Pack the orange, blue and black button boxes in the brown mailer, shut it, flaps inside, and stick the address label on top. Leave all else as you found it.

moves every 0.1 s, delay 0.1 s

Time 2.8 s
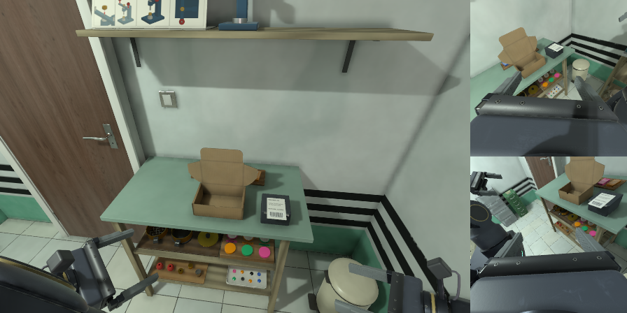C534 R561624308424540551562523575110e594545224 L451614319562537569564528428110e467538257 E530534

hold
B502502502
B508507506
B516513512
R499500502 B525520519
L499501503 B532527525
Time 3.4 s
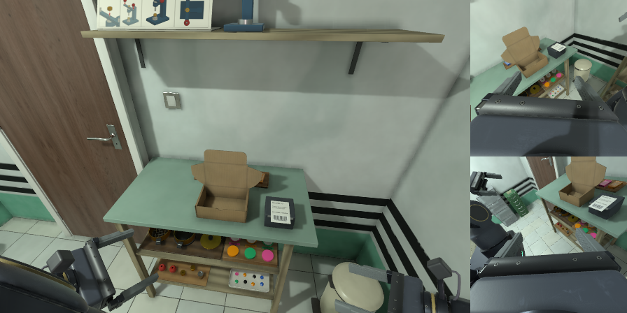C534 R561624308424540551562523575110e594545225 L451614320562537569564528428110e466538257 E530534

B538534531
B544539535
B548541538
B550544541
B551546543
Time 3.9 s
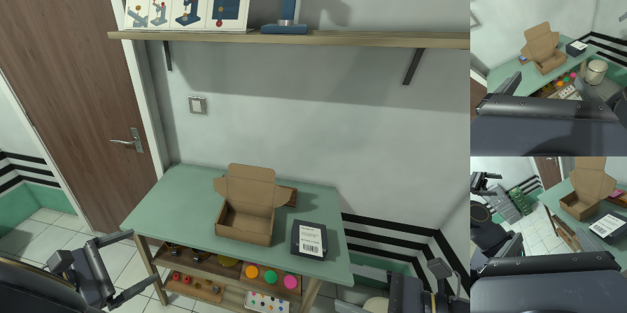C534 R561624308424540551562523575110e593545224 L451614320562537569564528428110e466538257 E530534

L499500500 B552547543
B553546542
B550544540
B547541538
B542536534
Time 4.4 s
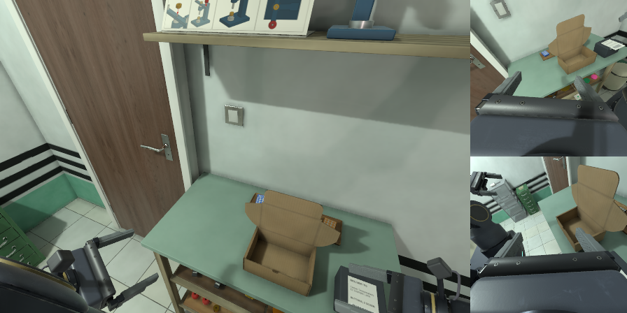C534 R561624307424540551562524575110e594545223 L451614319562537569564528428110e466538256 E530534

B536531529
B531527525
B523520518
B516513513
B507506506
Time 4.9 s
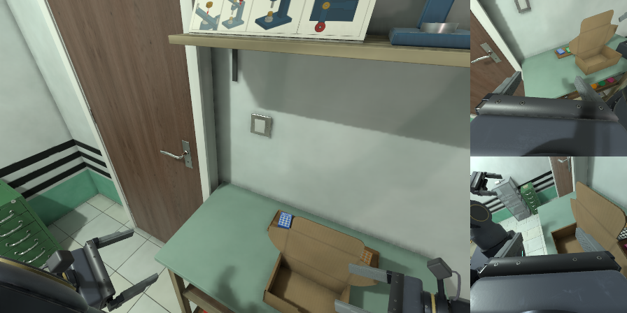C534 R561624307424540551562524575110e594545221 L451614319562537569564527428110e467538255 E530534

hold
hold
hold
hold
hold
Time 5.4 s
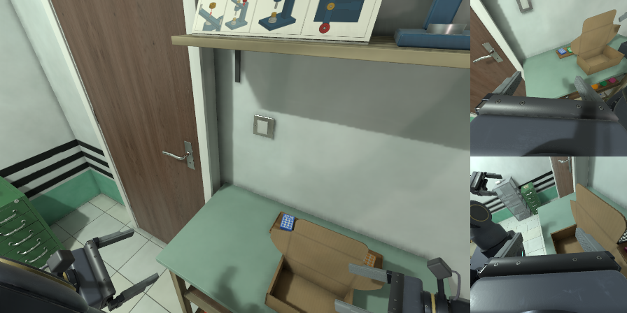C534 R561624308424540551562523575110e594545224 L451614320562537569564528428110e467538257 E530534

hold
E499500
E486508
E458522
E426540
E404552
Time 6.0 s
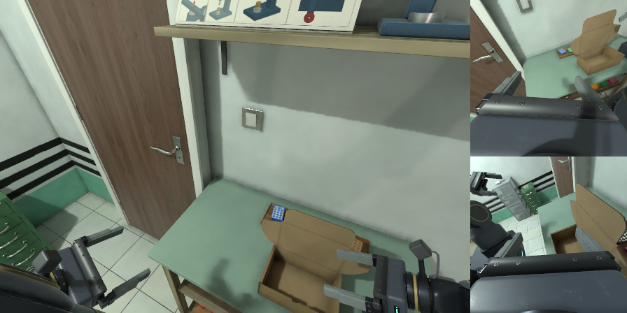C538 R550622315418540540552523582110e594543237 L439612312552537577573528437110e463536252 E522538

E401553
E420543
hold
hold
hold
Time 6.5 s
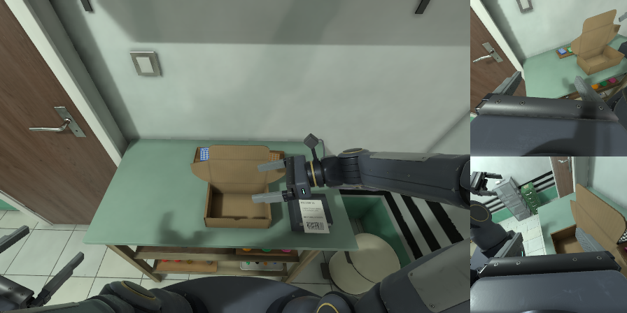C550 R514618329409540507518523596110e584539272 L412608285520537591591528469110e457532238 E501550

hold
hold
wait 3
L499501500499501500500
L497502500498502499500
L494504501496503498500
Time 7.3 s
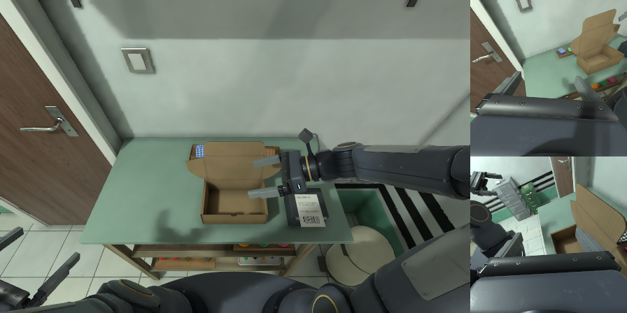C550 R513618329408540507517523596110e584539272 L411608285520538590591527468110e456532238 E500550

L491506502494505497500
L488508503493507497500e476500503
L485511505491508496500e472501504
L482512509490509496500e469501507
L480514513488510497500
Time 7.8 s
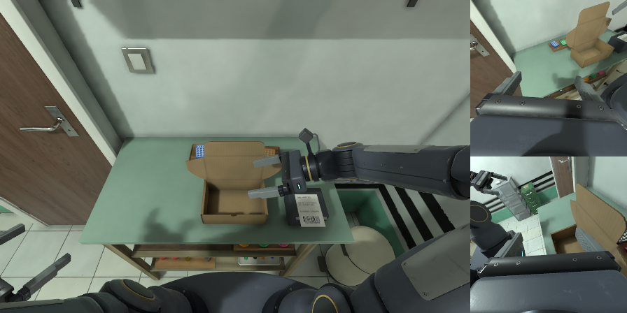C550 R514618329408540507517523596110e584539272 L406612287532548582588517455110e446532240 E500550

L479516518487512498500
L479518524486513499500
L479519531486514500500
L480520539486514501500
L483522546486515502500
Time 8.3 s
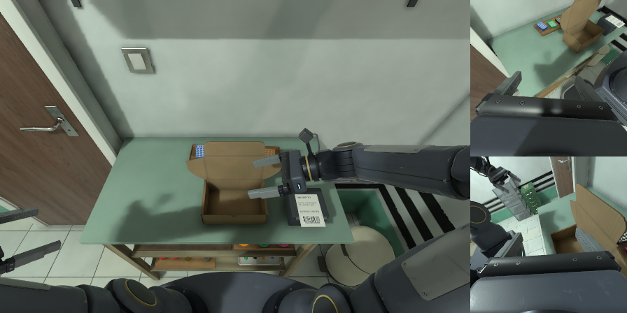C550 R514618329408540507517523596110e584539272 L394623302552565555573499432110e423536253 E500550

L488523554487515504500e470516544
L495523562488516506500
L503523569490516508500
L512523574492515508500
L521522576494514508500
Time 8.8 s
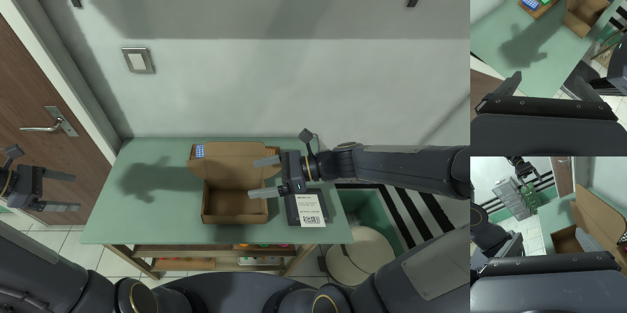C550 R514618329409540507517523596110e584539272 L392635335556580523551489415110e411547279 E500550

L531521577495514509500
L541521577497513509500
L550520574499512509500
L557518568500511508500
L562516563502510507500e527526543
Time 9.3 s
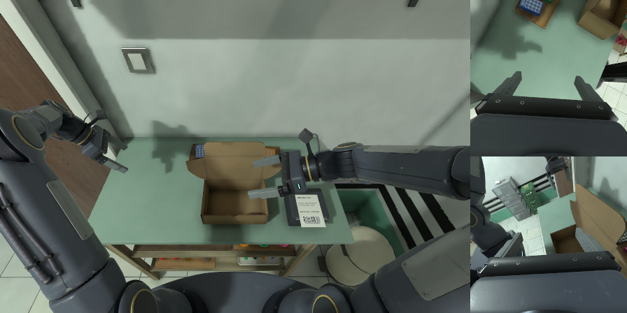C550 R514618329409540507517523596110e584539272 L415646374547588506531490406110e418561307 E500550

L564515554503509506500e527525536
L564513546503508505500e529524531
L563512539503506504500e531523528
L560511533503505503500e530521523
L554509526503505502500e527520519
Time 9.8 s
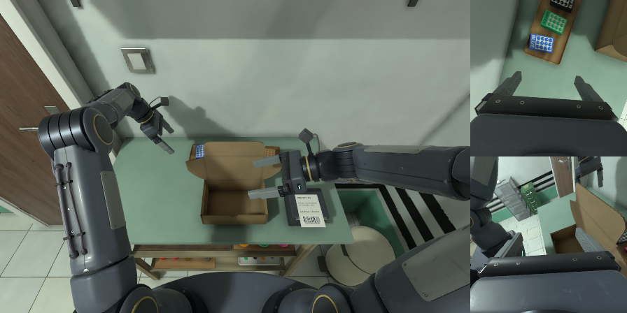C550 R514618328409540507517523596110e584539271 L444653397540592503519495402110e430571320 E500550

L545507519503504502500e523516514
L537506513503503501500
L529504509
L518502505501501500500
L509500502
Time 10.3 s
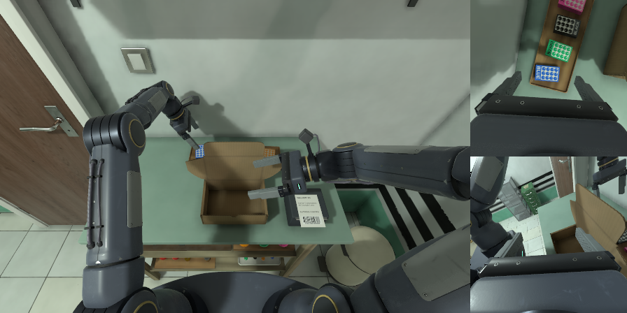C550 R513618328408540507517523596110e583539271 L466657406538592505514499401110e442579328 E500550

hold
L500499499
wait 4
L499499498
L499499497
hold
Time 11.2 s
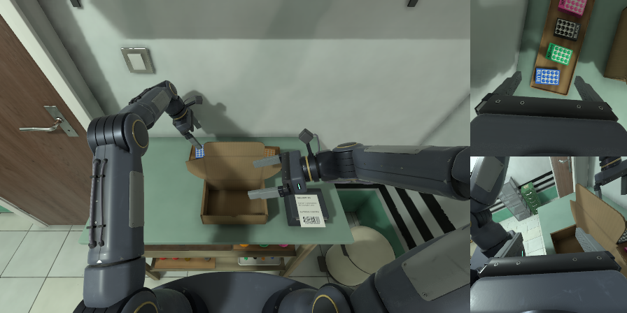C550 R513618328408540507517523596110e583539271 L466657406538592505513500401110e443579328 E500550

hold
L500499499
R502500499500500500476 L500500499500500500476
R514500503500500497500 L500506499
R529501507501499494500 L500514499
R542501511501499492500 L500519499501500501500
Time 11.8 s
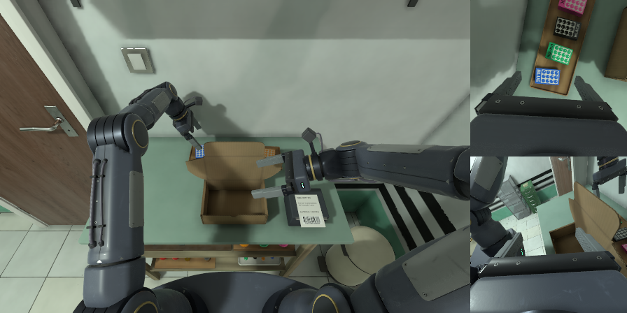C550 R519618330410543506517522596103e584539270 L466660406538592505513499401110e443580328 E500550

R550502513501499490500 L500520499
R553503518502498489500 L500519499
R551506522502498488500 L500517499
R545510530501498487500 L500511499
R537514537501498487500
